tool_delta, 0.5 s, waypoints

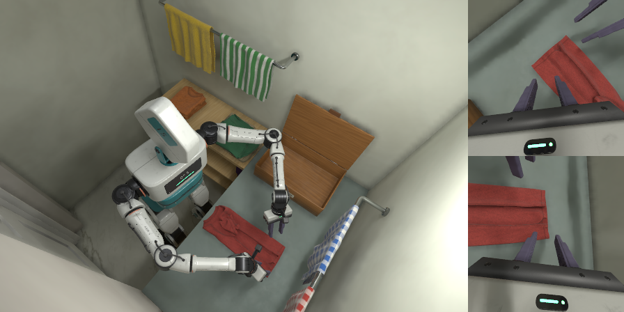R 206 1406 217, 46 89 8, 64 -27 -72, 47. L 275 1397 387, 6 93 -36, -93 -8 -35, 47. Base. Camera 2303, 4 86 51, 100 -5 0

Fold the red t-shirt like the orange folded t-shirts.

R491514536501512566500 L540471557492507520500 B500500500
